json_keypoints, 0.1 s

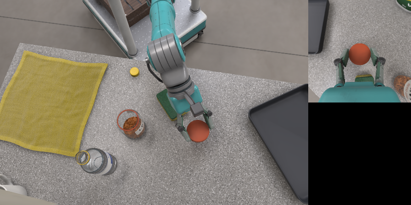R 1053 -400 993, 68 -11 -73, -16 -99 0, 59. Camera 1139 -523 1664, -31 11 -94, 59 80 -11
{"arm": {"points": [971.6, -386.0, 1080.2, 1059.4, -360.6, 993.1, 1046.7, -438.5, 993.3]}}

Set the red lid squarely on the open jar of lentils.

{"arm": {"points": [946.9, -423.0, 1104.7, 1030.3, -387.5, 1018.6, 1030.6, -457.5, 1018.5]}}
